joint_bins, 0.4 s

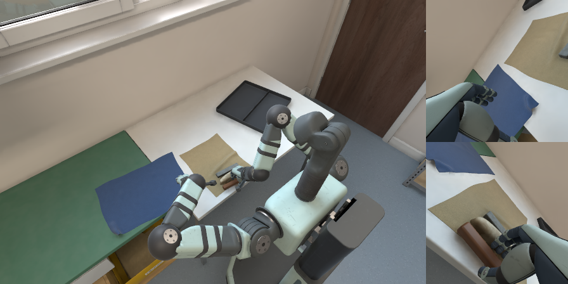R joints 131 -15 62 131 67 12 57, 362 0 811, 0 0 -100, 99 -12 0, 34, tips 13 16 105, 18 62 106, 4 63 106, -11 63 102. L joints 148 58 44 137 57 11 -26, 428 231 898, 1 0 -100, -99 15 -1, 81, tips 13 11 103, 18 -89 104, 3 -90 106, -11 -90 102. Torso joints 614. Base. Camera -92 504 1875, 51 -41 -76, -63 -78 -1

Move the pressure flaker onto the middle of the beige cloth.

120 118 121 121 127 133 133 109 128 128 128 128 128 128 128 128 128 128 128 128 128 128 128 128 128 128 128 254 128 128 128 128 128 128 128 128 128 128 128 128 128 128 128 128
